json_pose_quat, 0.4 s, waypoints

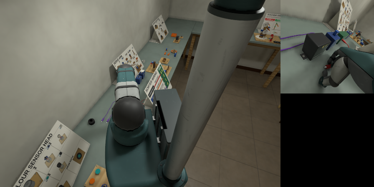R 86 -493 -4, 16 -3 -99, -20 -98 0, 18, tips 17 23 106, 17 70 108, 6 44 74. Base. Camera 56 336 1043, -8 -71 -70, -99 11 0
{"arm": {"position": [0.086, -0.493, -0.004], "rotation": [0.007, 0.992, -0.101, 0.080], "gripper": 0.018, "thumb": [0.017, 0.023, 0.106], "index": [0.017, 0.070, 0.108], "middle": [0.006, 0.044, 0.074]}, "base": [0.000, 0.000, 0.000]}

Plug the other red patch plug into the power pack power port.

{"arm": {"position": [0.082, -0.494, -0.005], "rotation": [0.005, 0.997, -0.064, 0.050], "gripper": 0.016, "thumb": [0.016, 0.026, 0.106], "index": [0.017, 0.066, 0.107]}}
